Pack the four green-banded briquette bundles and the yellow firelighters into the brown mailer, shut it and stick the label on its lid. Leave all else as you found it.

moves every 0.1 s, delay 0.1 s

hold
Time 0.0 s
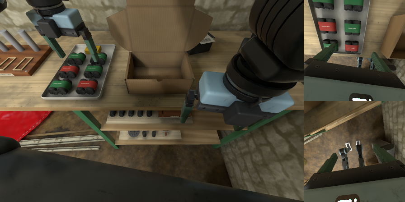C556 R534565278500600500599501483110e610521270 L441563334499600499599500483110e382519286 E509555

E495492
E484476
E474463
E474464
hold
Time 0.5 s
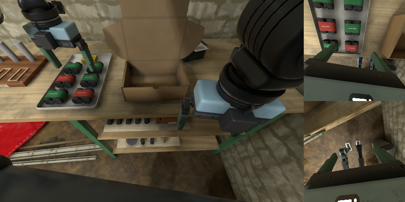C552 R531567279500600500599501488110e608523274 L436564330500600499599500488110e379520279 E506551

hold
hold
hold
hold
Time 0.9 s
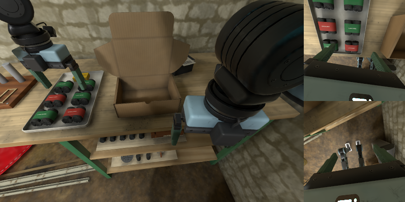C547 R528568280499600500600501494110e605524280 L430565325500600499600500494110e376522271 E503546

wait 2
B502502505
B506506519
B512511535
B514513542
B513512536
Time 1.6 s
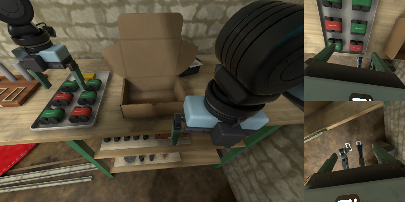C547 R528568280499600500600501495110e604525280 L430565325499600499600501494110e376522271 E503546

B507506519
hold
hold
hold
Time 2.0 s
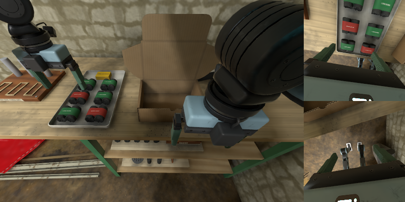C547 R528568280500600500600500494110e605524279 L430566325500600499600500494110e377522271 E503546

hold
hold
hold
hold
